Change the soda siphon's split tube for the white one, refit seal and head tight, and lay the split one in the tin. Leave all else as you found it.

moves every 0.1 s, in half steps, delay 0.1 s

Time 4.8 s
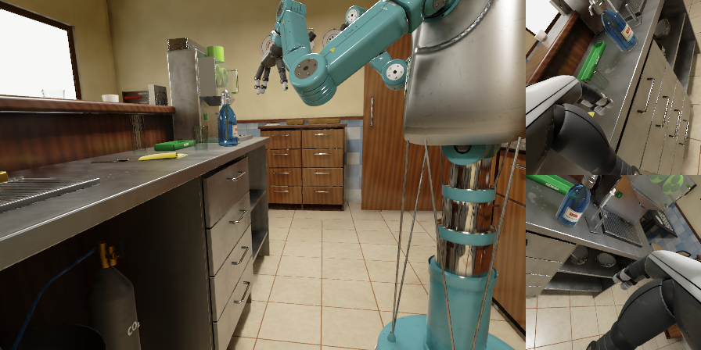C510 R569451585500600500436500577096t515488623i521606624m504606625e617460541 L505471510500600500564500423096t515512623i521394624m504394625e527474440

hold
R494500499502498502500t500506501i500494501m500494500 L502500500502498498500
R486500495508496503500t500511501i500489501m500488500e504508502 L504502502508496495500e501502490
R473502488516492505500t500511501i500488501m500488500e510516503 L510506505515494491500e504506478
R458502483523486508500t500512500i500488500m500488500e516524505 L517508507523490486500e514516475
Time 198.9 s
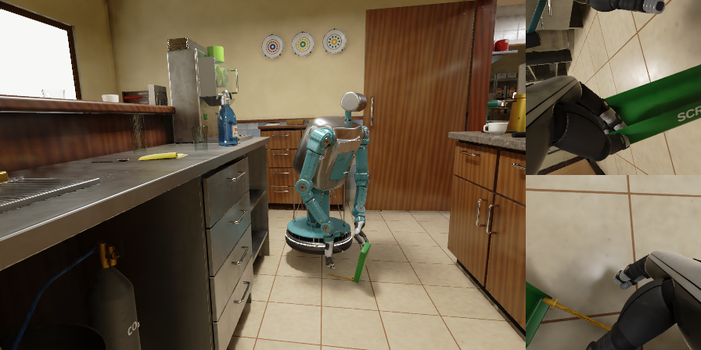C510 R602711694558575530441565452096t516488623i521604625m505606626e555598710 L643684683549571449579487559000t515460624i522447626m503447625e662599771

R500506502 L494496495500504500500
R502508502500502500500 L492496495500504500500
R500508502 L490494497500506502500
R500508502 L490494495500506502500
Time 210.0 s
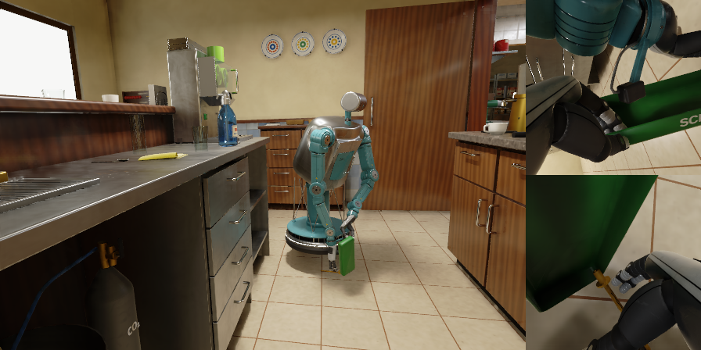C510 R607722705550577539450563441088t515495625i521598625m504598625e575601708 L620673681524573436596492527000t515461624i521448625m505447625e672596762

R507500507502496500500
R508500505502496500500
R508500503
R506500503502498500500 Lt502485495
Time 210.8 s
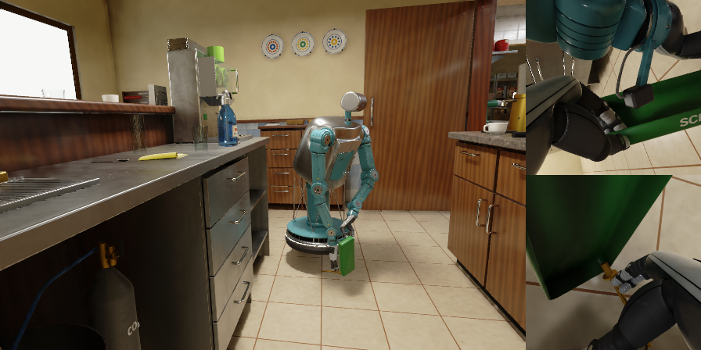C510 R609722707549576542452564440088t515495625i521598625m504598625e577601708 L620673681524573436596492527000t515461624i521448625m505447625e672596762

hold
hold
hold
hold
R500500498504502500500
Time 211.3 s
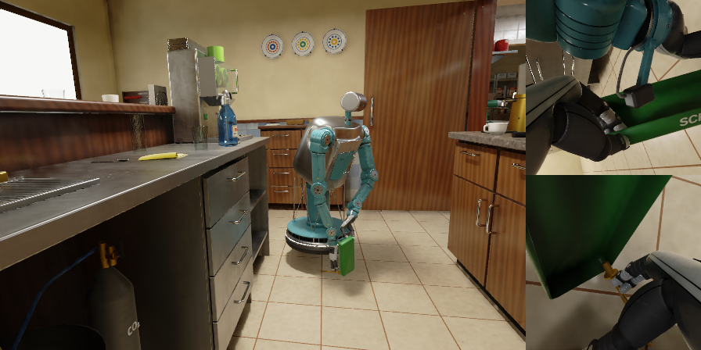C510 R609722707549576542452564440088t515495625i521598625m504598625e577601708 L620673681524573436596492527000t515461624i521448625m505447625e672596762

R498500496506504501500
R496500494504504502500 L498498500
R496500496500504500500 L496498498
R494500497 L494498499
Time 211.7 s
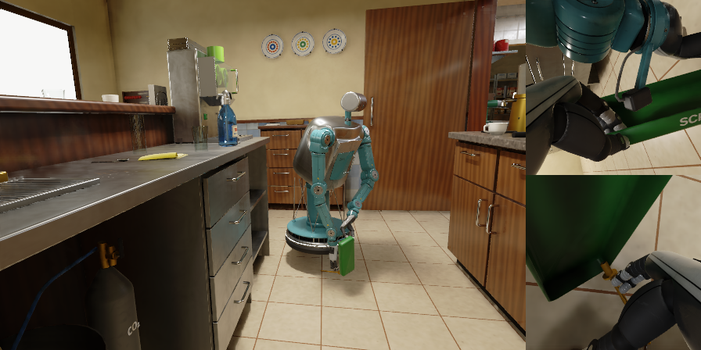C510 R609722707549575543451565443088t515495625i521598625m504598625e577601706 L620673681524573436596492527000t515461624i521448625m505447625e671596762

R492500497500502498500 L496498498
R492500495500504498500 L496496498
R490500495498504498500 L494496499
R489500493498504498500 L492496499
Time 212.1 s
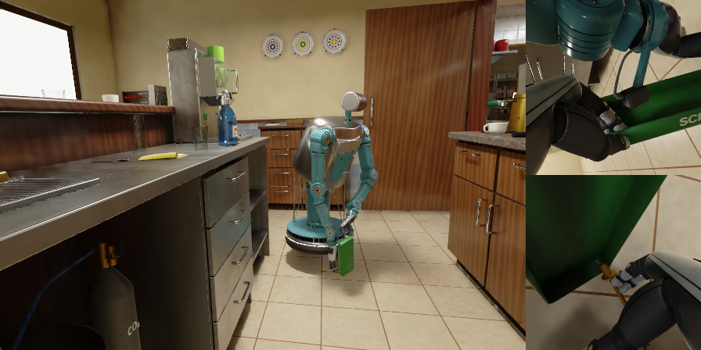C510 R607722705552575541450566444088t515495625i521598625m504598625e575601707 L619673680524573436596492527000t515461624i521448625m505447625e671596761

R489500493498504498500 L492496499
R491502493498504498500 L492494499
R490502495498504498500 L492494499
R492500495498506498500 L492496499e488504505
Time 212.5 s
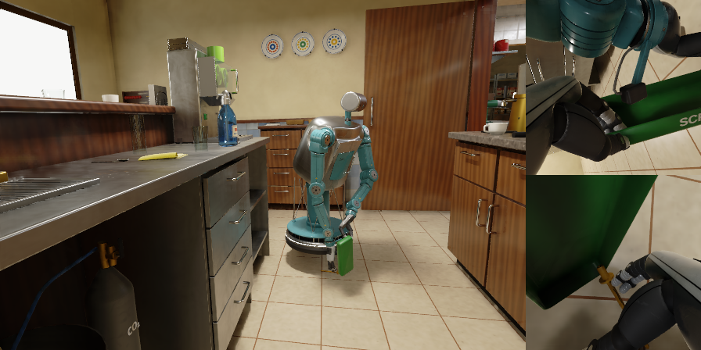C510 R605723704554575539449566444088t515495625i521598625m504598625e574601706 L617672680524573436596492527000t515461624i521448625m505447625e670596761

R490502497498506498500 L490496499e486504505
R494502497498504498500 L490496497e488502501
R494502497498504498500 L490498495t503486495e490500497
R494500497 L488500497
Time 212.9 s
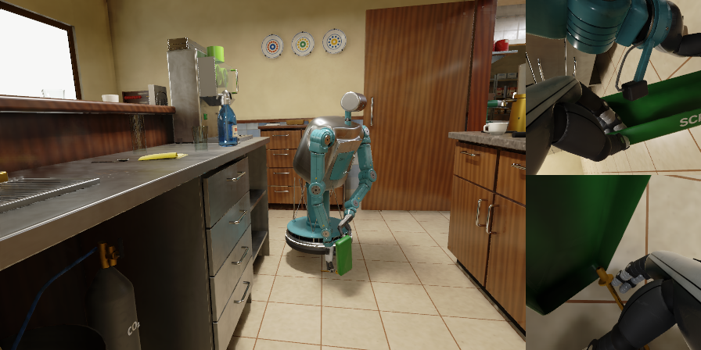C510 R604723703556575536448565445088t515495625i521598625m504598625e574601707 L615671679524573436596492527000t515461624i521448625m505447625e668596762

R494500497500504500500 L488498497
R496500496500506500500 L488498495
R496500496 L490500495
R496500498500504500500 L490502497
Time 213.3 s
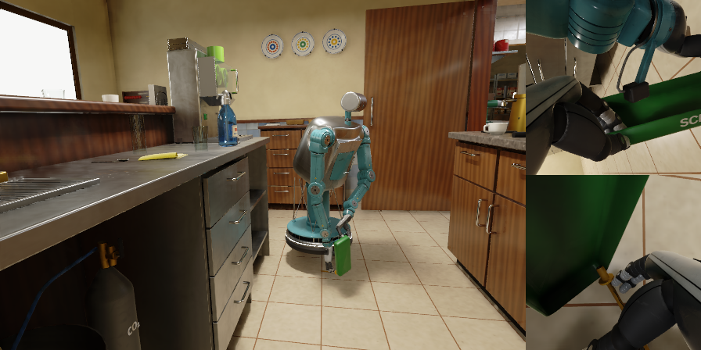C510 R603723702557575534447565446088t515495625i521598625m504598625e574601707 L613671678524573436596492527000t516461624i521448625m505447625e665596761

R494500499 L490500497
R496500498500502498500 L492500497
R498500498500502498500 L494500497
hold
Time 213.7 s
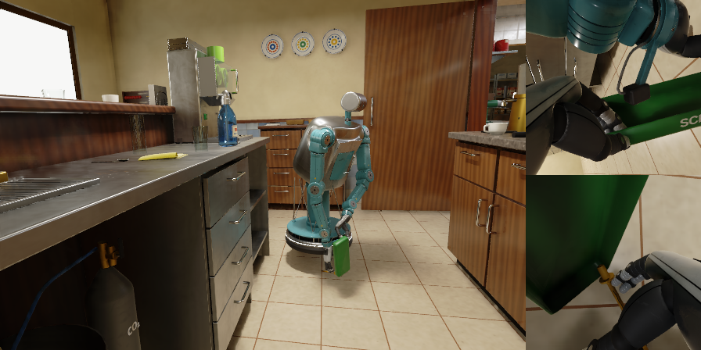C510 R602723702559574533446566448088t515495625i521598625m504598625e573601707 L611672678524573436596492527000t516461624i521448625m505447625e662596760

R500500500 L496500498
hold
hold
hold
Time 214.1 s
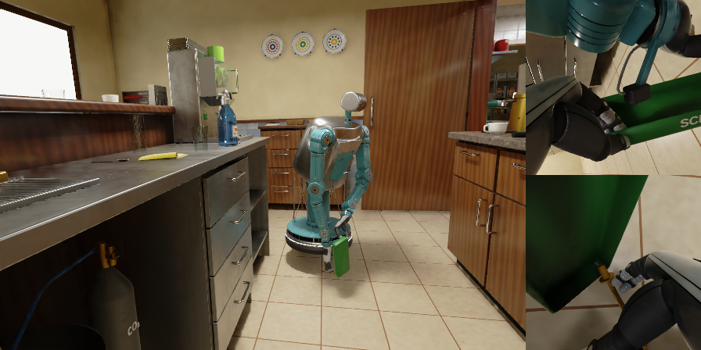C510 R602723702559574532446566448088t515495625i521598625m504598625e573601707 L610672677524573436596492527000t516461624i521448625m505447625e661596759

R502500496504504500500
R501500494508506501500t500502500i500498500m500498500 L498500500
R497500494t500503501i500497501m500499500 L496498498
R496500496500500500500t500505501i500496501m500498500 L494496501
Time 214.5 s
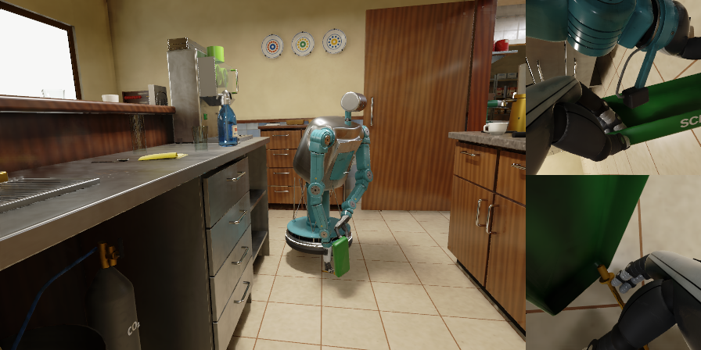C510 R602723701560573533444567451087t515496625i521598625m504598625e573601705 L610672677524573436596492527000t516461624i521448625m505447625e661596759

R496500498496498500500t500506501i500496501m500498500 L496494500
R496500500496498500500t500503500 L496494500
R496500498496500500500t500503500i500498500 L496494500
R496500498496500500500t500501500 L496494502
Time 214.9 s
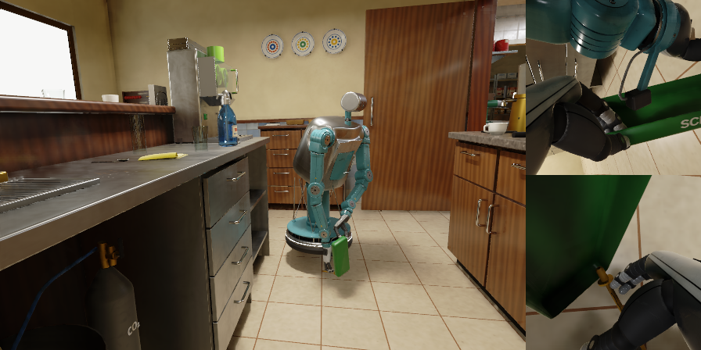C510 R601723700559574532444566450078t515501626i521593626m504596625e572601705 L609671677524573436596492527000t516461624i521448625m505447625e661596759

R498500498496498500500t500502500i500499500m500499500 L496492502
R498500498496498500500t500501500 L496492500
R498500498496498500500t500501500i500499500m500499500 L498494500
R498500498m500499500 L500494500
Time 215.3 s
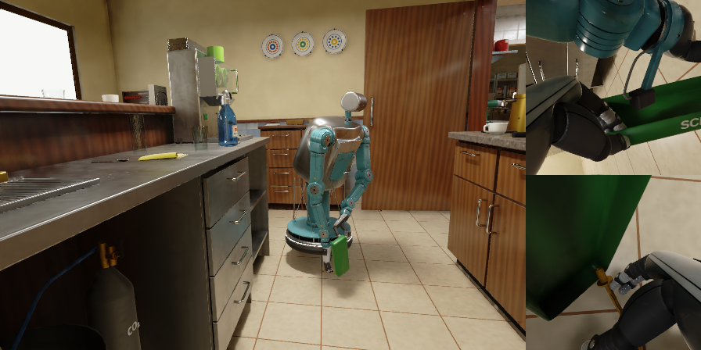C510 R600723700559575531445565448075t515503626i521592626m504595625e573601707 L608670677524573436596492527000t516461624i521448625m505447625e661596760

R498500498498498500500t500501500i500499500m500499500 L500494502
R498500496498498502500t500500499 L498494502
Rt500501500m500499500 L498494500
R500500498496500500500m500499500 L500494500
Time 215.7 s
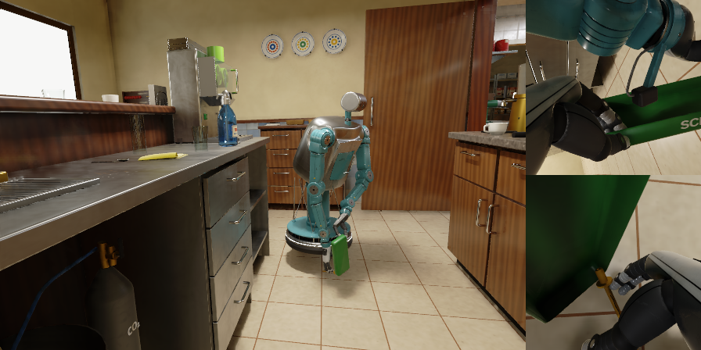C510 R600723699558576530445563446073t515504625i521591626m504594625e573601707 L608669678524573436596491527000t516461624i521448625m505447625e662596760

R500502498496498500500t500502500i500498500m500498500
R498502498498498502500t500501500 L502496500
R499500494t500502500 L500494500
R498500496498498502500m500499500 L500494502
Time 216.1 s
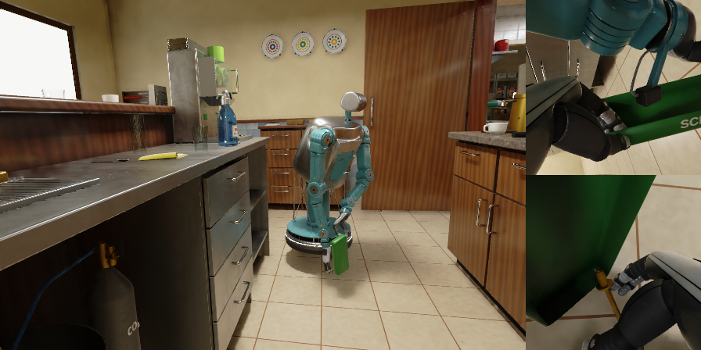C510 R599723699557577529445562444070t515505625i521589626m504592625e574601708 L608668678524573436596492527000t516461624i521448625m505447625e663596760

R498500496i500499500m500498500 L502496502
Rm500499500 L502496500
R498500496498498500500t500501500i500498500m500499500 L500494500
R498500496496498502500t500499499i500500499m500495500 L500494500
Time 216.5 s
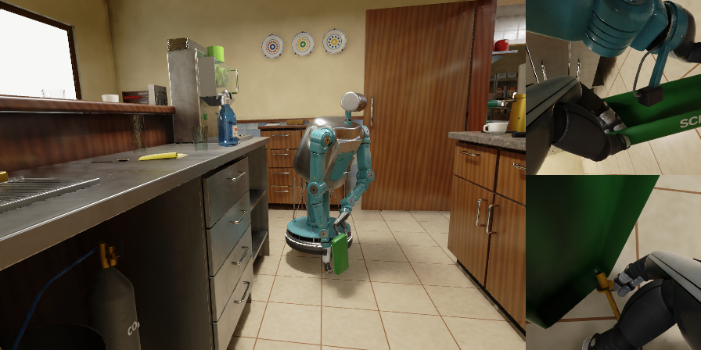C510 R599723698556578529445561443068t515506625i521588626m504591625e574601708 L608667678524573436596492527000t516461624i521448625m505447625e664596760

Rt500505499i500495499m500490500 L500494502
R500500498t500507499i501491499m500488500 L502494502
R498500498496498500500t500510500i500489500m500488500 L502494504
Rt500511500i500488500m500488500 L500492504
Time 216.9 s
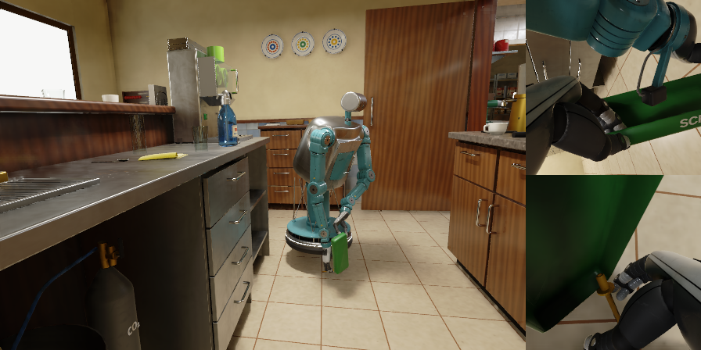C510 R599723697555579528445559441054t516511624i521581625m504580625e575601709 L609666678524573436596492527000t516461624i521448625m505447625e665596760

R500498500496500500500t500510500i500488500m500489500 L500492504
R500498498496500500500t500510500i500489500m500495500 L502492504
R500500498496498500500t499509500i500495500m500495500 L502492504
R498500498496498500500t499509500i500495500m500495500 L502492504
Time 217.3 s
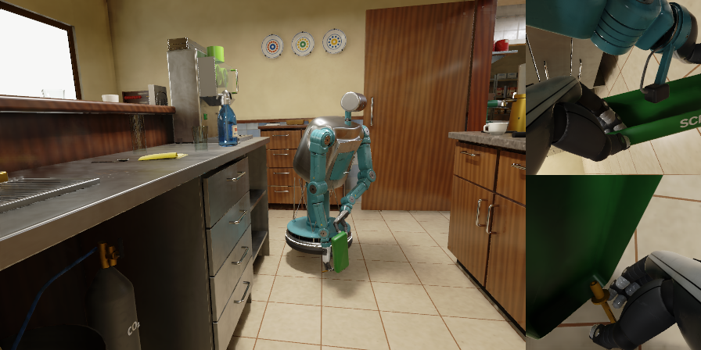C510 R599723697554580526445557439032t516522625i521569625m504569625e575601710 L609665679524573436596492527000t516461624i521448625m505447625e666596761

R498498498496500500500t500504500i500496500m500495500e496500504 L500492504
R498498500496500500500i500499500m500499500e495500506 L500494504
Rt501505498i500496499m500498499 L500494502
R502500500t501507498i500495499m500497499 L502496502
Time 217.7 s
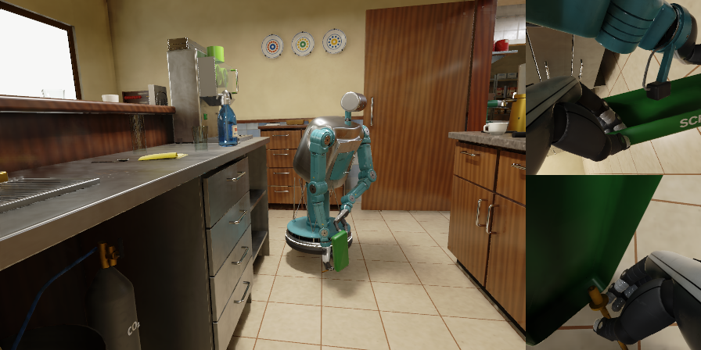C510 R598723697554581525446556437020t515529625i521564625m504564625e575601711 L609663679524573436596492527000t516461624i521448625m505447625e668596762

R504500500
hold
hold
Rt499496502i500503501m500501501
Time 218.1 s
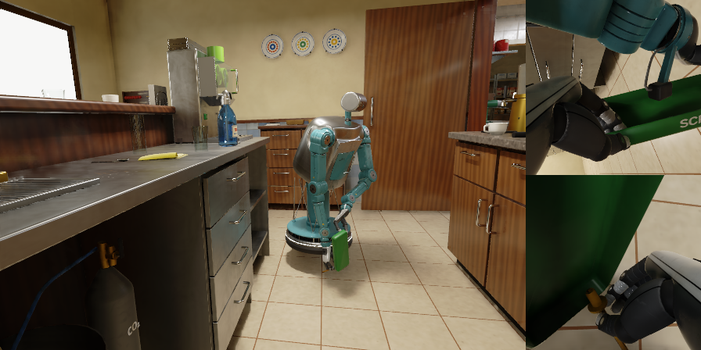C510 R599723697554581524445555437010t516536623i521559625m504561624e576601711 L609663680524573436596492527000t516461624i521448625m505447625e668597762

hold
Rt499496501
hold
hold
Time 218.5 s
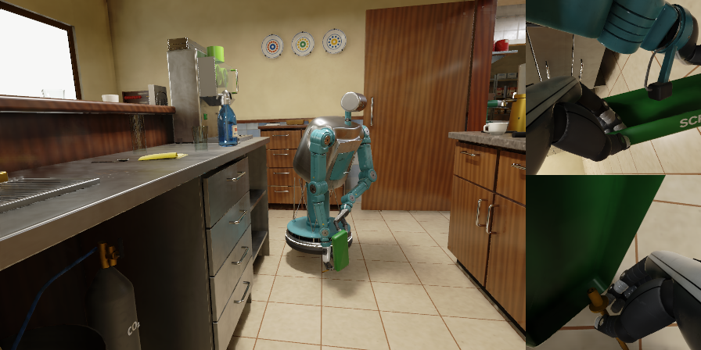C510 R599723697554581524445555437015t515532625i521562625m504562625e576601711 L609663680524573436596492527000t516461624i521448625m505447625e668597762

hold
L500498502
L500496502
L498496502
L498496502
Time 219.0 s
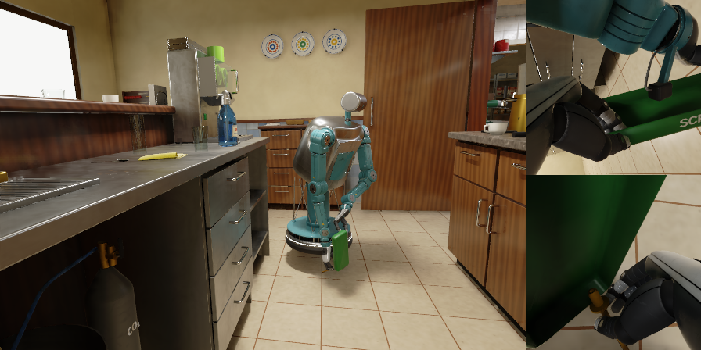C510 R599723697554581524445555437016t515531624i521562625m504562625e576601711 L609663680524573436596492527000t516461624i521448625m505447625e669597762

L496496502
L498496504
L498494504
L498496502
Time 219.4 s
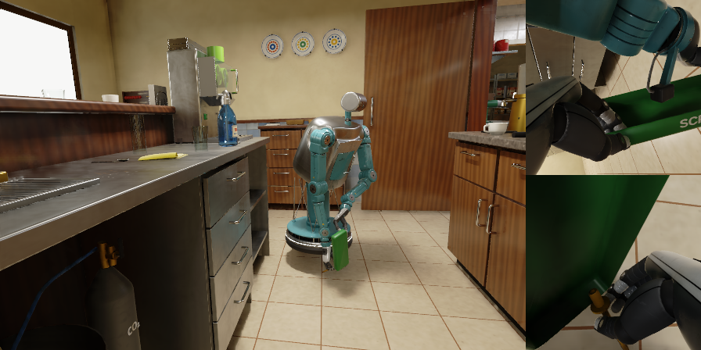C510 R599723697554581524445555437016t515531624i521562625m504562625e576601711 L609662681524573436596492527000t516461624i521448625m505447625e669597763

hold
L498498500
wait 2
L498498502
hold
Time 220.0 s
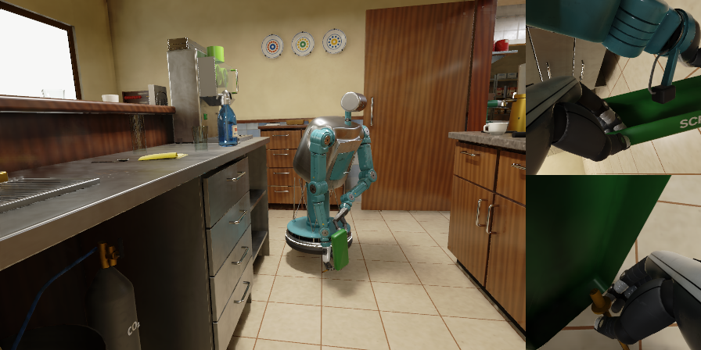C510 R599723697554581524445555437016t515531624i521562625m504562625e576601711 L609661681524573436596492527000t516461624i521448625m505447625e669597763

L498498502
L498498502e495504506
L496498504e491504511
L496498504e491504511
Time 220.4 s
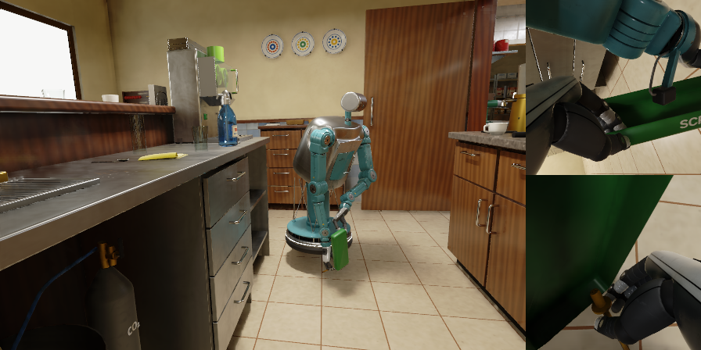C510 R599723697554581524445555437016t515531624i521562625m504562625e576601711 L608661681524573436596492527000t516461624i521448625m505447625e668597764

L498498502e493504509
R498500500 L498498502e493504509
hold
hold
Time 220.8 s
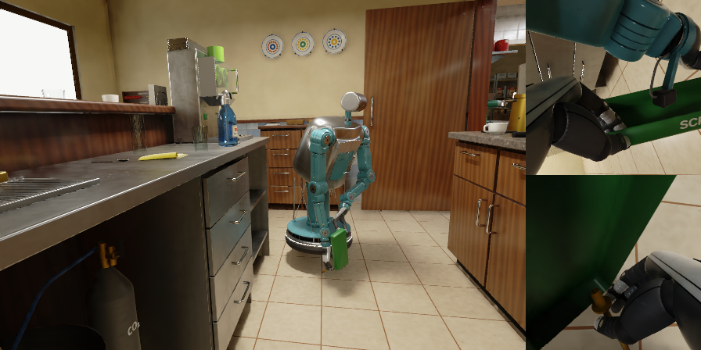C510 R598723697554581524445555437016t515531624i521562625m504562625e576601711 L608661682524573436596492526000t516461624i521447625m505447625e667598766

hold
Rt500503500i500497500m500497500
Rt500505500i500495500m500495500
Rt500505500i500494500m500495500 Li499509496m499508495
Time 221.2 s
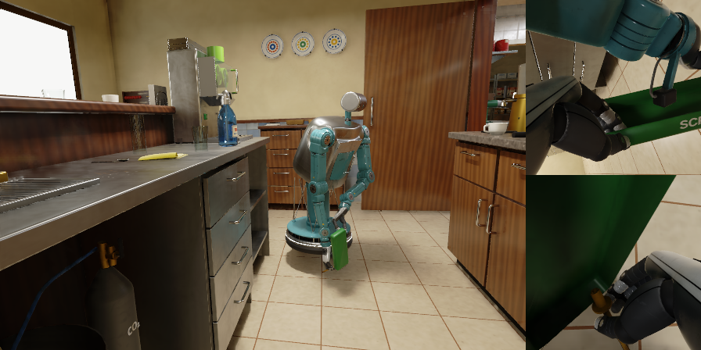C510 R598723697554581524445555437013t515532624i521561626m504561626e576601711 L608661682524573436596492527000t516461624i521447625m505447625e666598766

Rt500504500i500494500m500495500
Rt500499500i500499500m500495500
Rm500494500
Rt500503499i500497499m500499499
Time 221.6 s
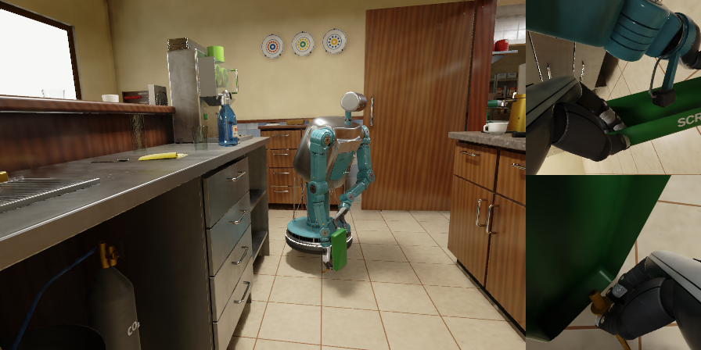C510 R599723697554581524445555437006t515534625i521556626m504555626e576601711 L608661682524573436596491527000t516461624i521447625m504448624e666598766

Rt500509498i500494499
Rt500508498
hold
Ri500496498m500499499
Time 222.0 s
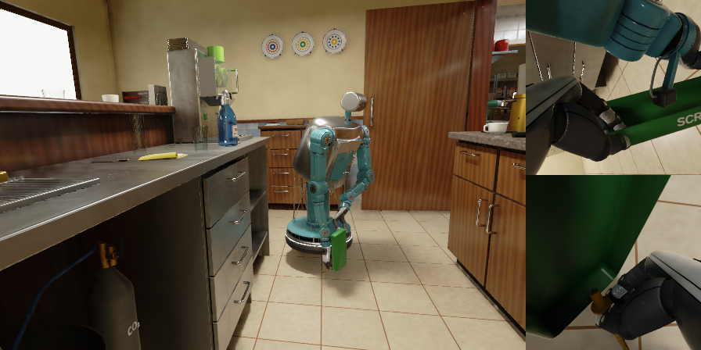C510 R599723697554581524445555437004t516536624i521555626m504555625e576601711 L608661682524573436596491527000t516461624i521447625m503448624e666598766

hold
Rm500499500 Lt501486495
Rt500504499i500498499
L500498498
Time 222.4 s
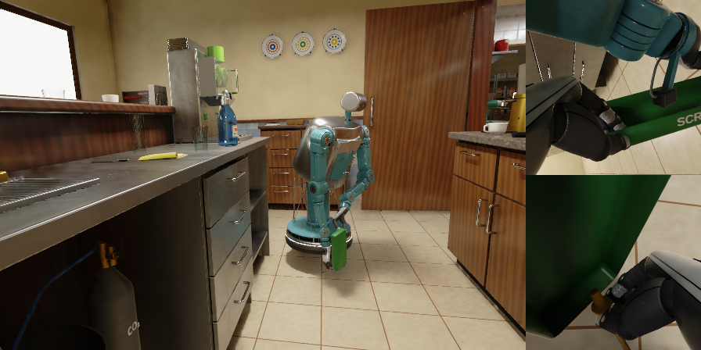C510 R598723697554581524445556437004t516536624i521555625m504555625e576601711 L608661682524573436596491527000t516461624i521447625m503448624e666598766

L502498496
L503498494
L503498490
L505498486
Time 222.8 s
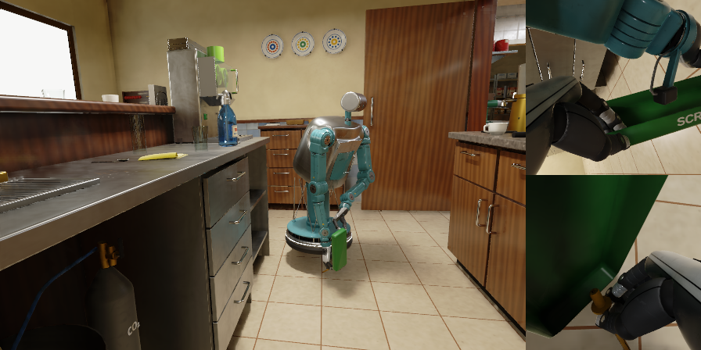C510 R598723697554581524445555437004t516536624i521555625m504555625e576601711 L608661681524573436596492527000t516461624i521447625m503448624e667598765

L507498483
L513498483502498500500
L517496485
L525492486500496502500
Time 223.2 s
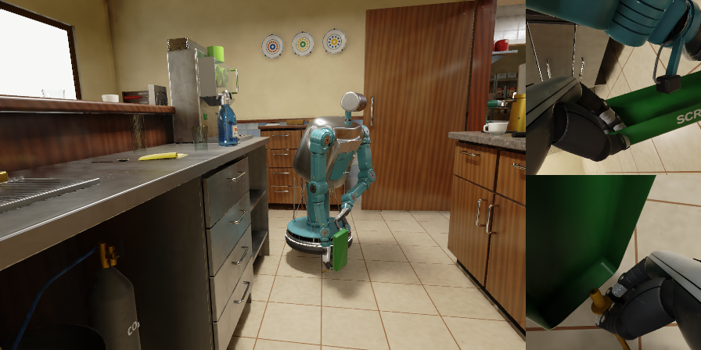C510 R598723697554581524445555437004t516536624i521555625m504555625e576601711 L610661677525573436596491527000t516461624i521447625m503448624e667597762

L531490491500494502500
L540486497500492500500
L546482502500490500500
R500498498 L555480509500488500500
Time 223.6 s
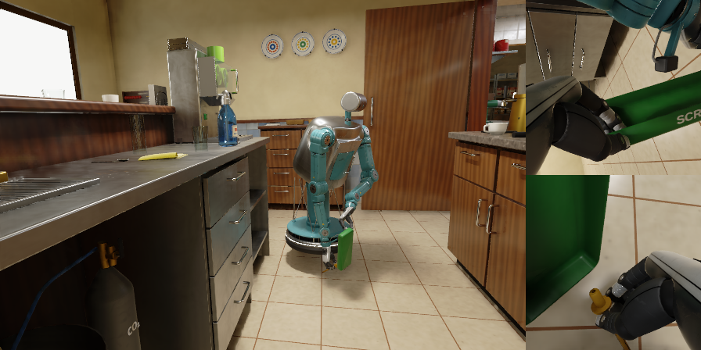C510 R599723697554581524445555437004t516536624i521555625m504555625e576601711 L618658676527573438595492532000t516461624i521447625m503448624e671596762

R501496494 L560480519500486500500
R501490486498500502500 L565478529500484500500
R503484488 L567478536500484500500
R509476489e442494499 L570480542498482498500t500485494i499510495
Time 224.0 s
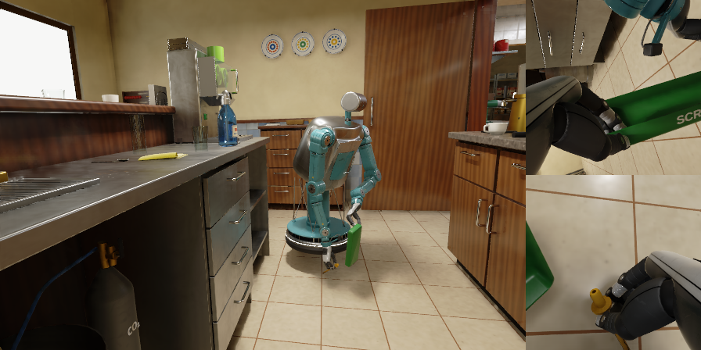C510 R599721695553581524445554437004t516536624i521555625m504556625e570601713 L633653681534574442590492543000t516461624i521447625m503448624e682598773

R511472485502500498500i499497499e441492491 L569484550498480500500
R512468481 L567484557500480500500
R516464475 L568486563500480500500
R517460468 L568488566500480498500
